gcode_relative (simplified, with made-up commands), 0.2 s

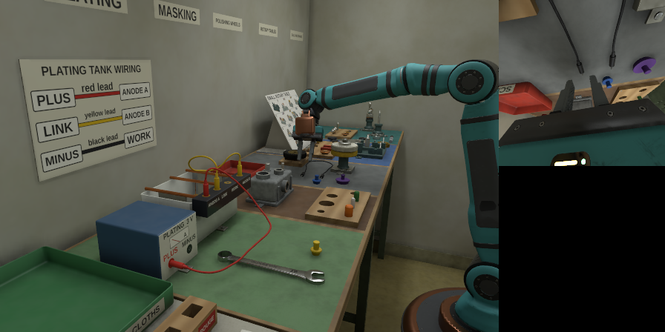R 702 -67 65, -7 46 -88, -99 -14 0, 30. Camera 263 1226 415, 44 -85 -27, -89 -46 0

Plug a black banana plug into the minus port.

G91 G1 X0.1 Y0.3 Z-1.8 A0.2 B0.1 C-0.1 S30.2
